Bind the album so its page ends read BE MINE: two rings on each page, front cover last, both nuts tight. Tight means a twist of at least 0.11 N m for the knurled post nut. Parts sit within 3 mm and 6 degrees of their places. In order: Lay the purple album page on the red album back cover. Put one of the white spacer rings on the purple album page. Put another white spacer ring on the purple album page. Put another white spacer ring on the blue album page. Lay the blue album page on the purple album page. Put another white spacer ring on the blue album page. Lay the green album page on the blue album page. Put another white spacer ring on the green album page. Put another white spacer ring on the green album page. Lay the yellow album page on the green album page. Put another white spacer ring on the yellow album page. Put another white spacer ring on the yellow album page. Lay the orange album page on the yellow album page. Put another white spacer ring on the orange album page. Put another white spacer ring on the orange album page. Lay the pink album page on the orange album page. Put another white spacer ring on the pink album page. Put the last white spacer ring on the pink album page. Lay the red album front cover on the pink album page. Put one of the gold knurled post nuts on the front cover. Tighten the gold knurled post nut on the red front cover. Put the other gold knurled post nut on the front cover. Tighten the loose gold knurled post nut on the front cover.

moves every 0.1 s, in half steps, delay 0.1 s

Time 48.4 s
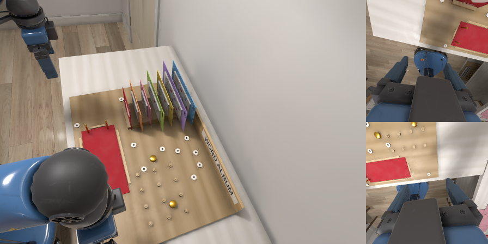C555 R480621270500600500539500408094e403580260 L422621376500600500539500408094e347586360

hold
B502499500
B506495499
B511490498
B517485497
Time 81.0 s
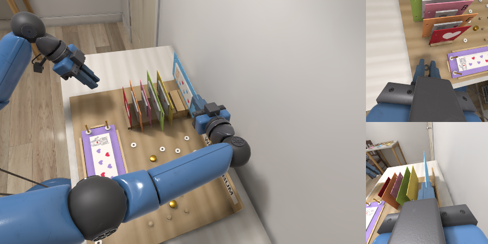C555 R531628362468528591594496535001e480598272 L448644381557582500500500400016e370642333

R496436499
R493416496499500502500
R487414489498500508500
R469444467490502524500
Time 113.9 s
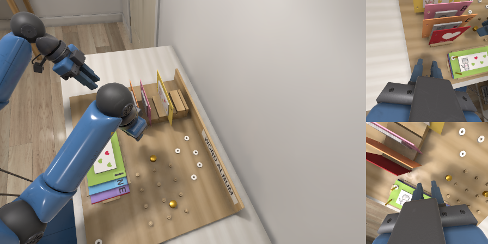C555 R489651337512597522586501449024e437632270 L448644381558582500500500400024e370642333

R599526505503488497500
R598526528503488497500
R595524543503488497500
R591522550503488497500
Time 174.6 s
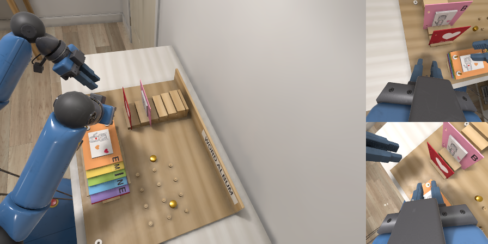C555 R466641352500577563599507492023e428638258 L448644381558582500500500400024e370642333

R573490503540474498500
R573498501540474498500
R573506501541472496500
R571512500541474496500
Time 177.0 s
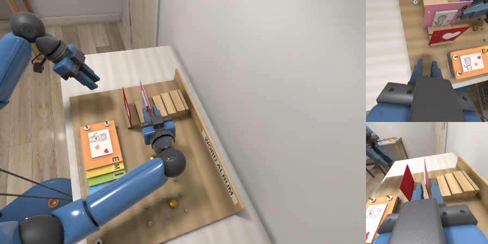C555 R495647362468527591594495535018e448630262 L448644381558582500500500400024e370642333

hold
hold
hold
hold
R500470500
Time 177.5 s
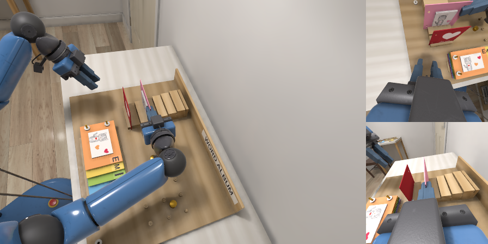C555 R495647362468527591594496535001e449630262 L448644381558582500500500400024e370642333

R498440499
R497420497
R495410496499500502500
R495406496499500504500
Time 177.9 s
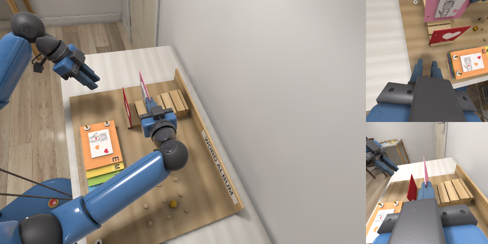C555 R494630361468528591594496534001e449629263 L448644381558582500500500400024e370642333

R494416494495502509500
R489448482488504525500
R486480472483504539500
R483502467480504544500
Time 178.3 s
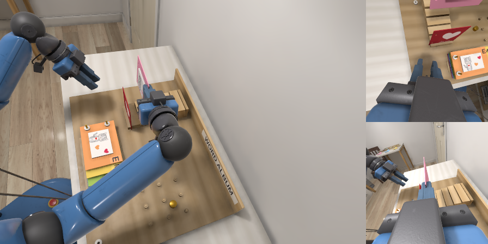C555 R492618357465530589594516531001e451629263 L448644381558582500500500400024e370642333

R483512467478504548500
R483516469478504548500
R483516469479504546500
R483514467477506545500
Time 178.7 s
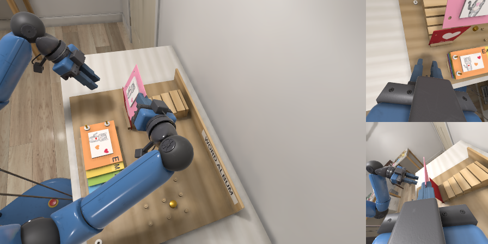C555 R488622350457530585582552522001e449630260 L448644381558582500500500400024e370642333

R483514467476506547500
R481516467478504548500
R479520466479504546500
R475522467477504545500
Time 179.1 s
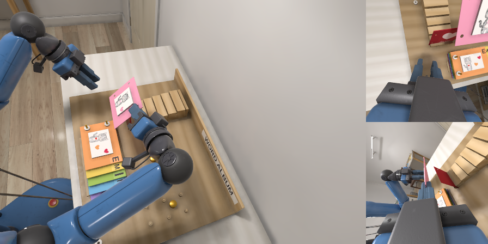C555 R484625343450528582558581507001e447632256 L448644381558582500500500400024e370642333

R471528465477506545500
R465536466479506546500
R457546465479504546500
R448560464480504542500
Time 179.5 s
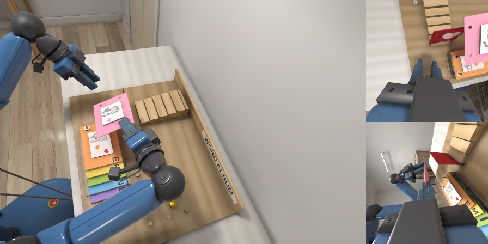C555 R476634335444524580526596490001e440636251 L448644381558582500500500400024e370642333

R448568466483504534500
R461562477489502522500
R478550489494500511500
R493528496498500506500
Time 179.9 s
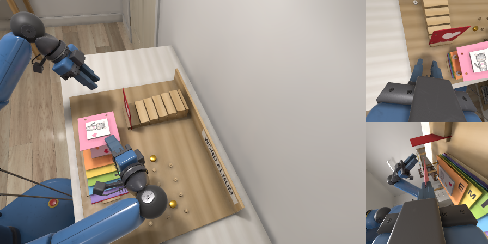C555 R468646330442520579508598481001e432639247 L448644381558582500500500400024e370642333

R498508499
hold
hold
hold
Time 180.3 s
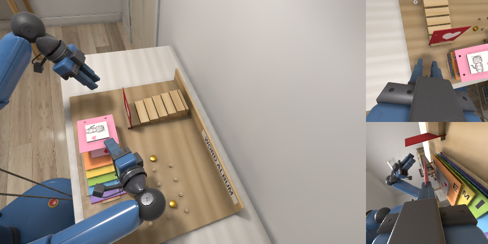C555 R468648330442520579507598481001e431639246 L448644381558582500500500400024e370642333

R500500500
hold
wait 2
R501504498
R501510498500502500500
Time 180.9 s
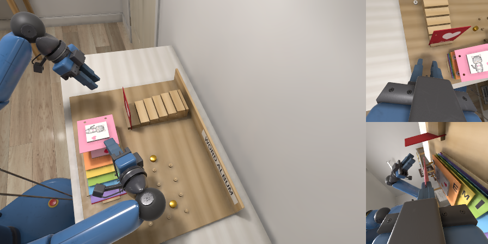C555 R468648330442520579507598481001e431639246 L448644381558582500500500400024e370642333

R501510498
R499510497
R500512500
R500514500
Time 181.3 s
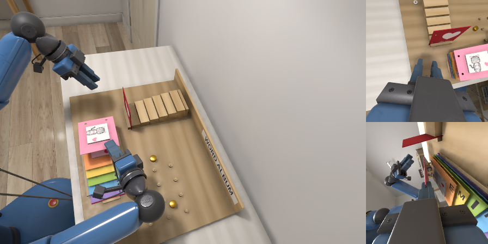C555 R468651329442520579507598480001e431639246 L448644381558582500500500400024e370642333

R500516500
R500518500
R500510500
hold
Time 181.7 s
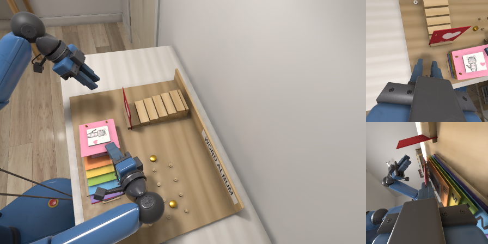C555 R468654329442520579507598481001e431639246 L448644381558582500500500400024e370642333

hold
hold
hold
R500500500500500500531
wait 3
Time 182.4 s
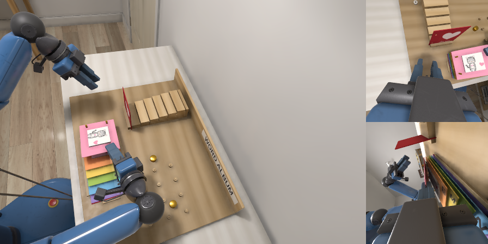C555 R468655329442520579507598480013e431639246 L448644381558582500500500400024e370642333

hold
hold
hold
hold
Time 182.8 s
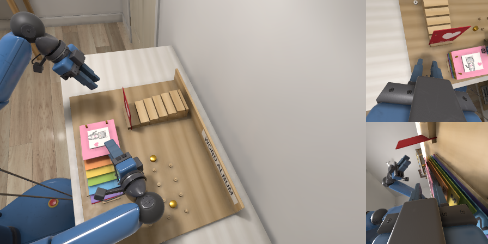C555 R468654329442520579507598481031e431639246 L448644381558582500500500400024e370642333

R506502483
R511500466
R514486458498500499500
R515474454496500494500
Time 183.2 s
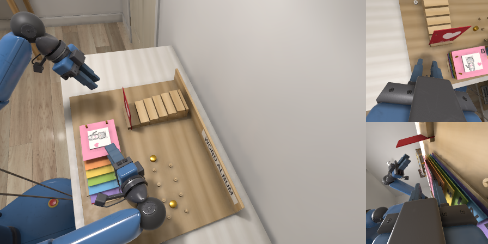C555 R470653323442520579507598480032e431640244 L448644381558582500500500400024e370642333

R508484444485498481500
R499502432473496466493
R496514429469498459500
R497520430469500454500
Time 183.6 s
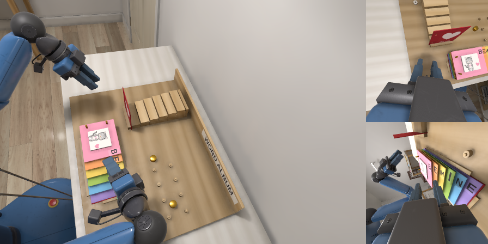C555 R471653309449545573529589465032e426641241 L448644381558582500500500400024e370642333

R498522428471504453500
R498522428474508452500
R500520429472504449500
R502518429468500450500
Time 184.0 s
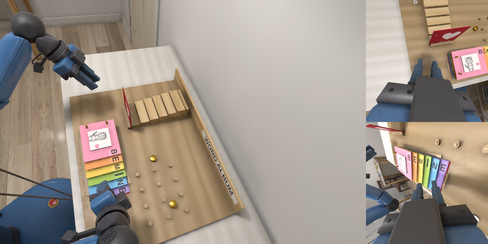C555 R471657293475575562556563446025e414642236 L448644381558582500500500400024e370642333

R503518427462498454500
R501518427459494459500
R503516427457492463500
R503514427457490469500
